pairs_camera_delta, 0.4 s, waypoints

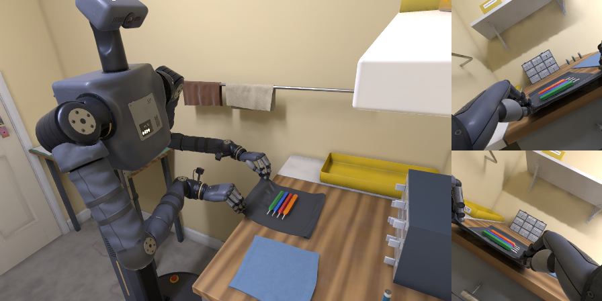R 57 191 947, 73 65 23, 64 -51 -58, 0, tips 12 44 125, 21 50 126, 2 49 126, -13 46 122, -28 49 110. L 160 107 1102, 51 85 -13, -59 46 66, 0, tips 14 -44 125, 23 -52 126, 2 -48 126, -13 -47 122, -28 -49 109. Base. Camera 768, -8 -89 -44

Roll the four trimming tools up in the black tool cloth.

R: position x=+15 y=-16 z=-18 rotation rx=+2.6 ry=-6.8 rz=+8.9 thumb thumb_x=+7 thumb_y=+32 thumb_z=-15 index index_x=-2 index_y=-18 index_z=-8 middle middle_x=+3 middle_y=-11 middle_z=-6 ring ring_x=+0 ring_y=+1 ring_z=+0 little little_x=+0 little_y=+1 little_z=+0 | L: position x=+13 y=-18 z=-19 rotation rx=+7.0 ry=-3.1 rz=+8.4 thumb thumb_x=+4 thumb_y=-31 thumb_z=-15 index index_x=-4 index_y=+20 index_z=-9 middle middle_x=+3 middle_y=+9 middle_z=-5 ring ring_x=+0 ring_y=+0 ring_z=+0 little little_x=+0 little_y=-1 little_z=+0 | base forward=+0 left=+0 turn_left=+0.0
